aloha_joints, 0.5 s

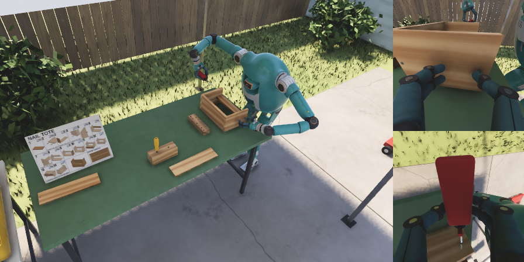R joints 14 99 5 111 115 -96 -149, 308 -407 127, -34 21 -92, -93 5 35, 35, tips 0 -26 145, 12 26 146, -12 26 146. L joints 10 67 -11 117 137 -51 -2, 349 176 74, 10 -96 -25, -99 -10 -4, 50, tips 0 34 145, 12 -33 146, -12 -33 146. Torso joints 422. Base. Camera 1548 1187 1359, -44 -58 -68, -82 56 5
[0.172, 1.172, -0.190, 2.041, 2.385, -0.887, -0.031, 0.40, 0.000, 0.034, 0.145, 0.012, -0.033, 0.146, -0.012, -0.033, 0.146, 0.236, 1.720, 0.081, 1.944, 2.014, -1.681, -2.601, 0.28, 0.000, -0.026, 0.145, 0.012, 0.026, 0.146, -0.012, 0.026, 0.146, 0.422, 0.000, 0.000, 0.000]

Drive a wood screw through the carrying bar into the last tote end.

[0.171, 1.174, -0.187, 2.042, 2.386, -0.887, -0.030, 0.40, 0.000, 0.035, 0.145, 0.012, -0.034, 0.146, -0.012, -0.033, 0.146, 0.257, 1.668, -0.032, 2.042, 1.918, -1.591, -2.545, 0.16, 0.000, 0.013, 0.124, 0.012, -0.007, 0.131, -0.012, -0.007, 0.132, 0.422, 0.000, 0.000, 0.000]
